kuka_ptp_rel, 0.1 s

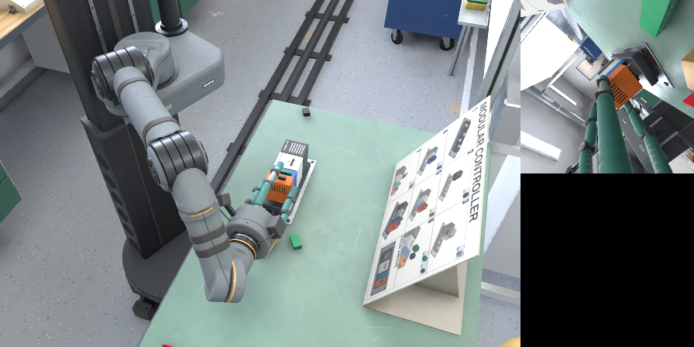R joints 48 -32 83 66 6 128 -112, 469 36 99, -40 91 -12, 5 -11 -99, 67. Torso joints 790. Camera 981 -504 934, -49 47 -74, 71 71 -3

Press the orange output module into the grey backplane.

PTP_REL {A1 -0.15, A2 0.15, A3 0.40, A4 -0.34, A5 0.03, A6 -0.07, A7 0.00}
GRIP(27.9)
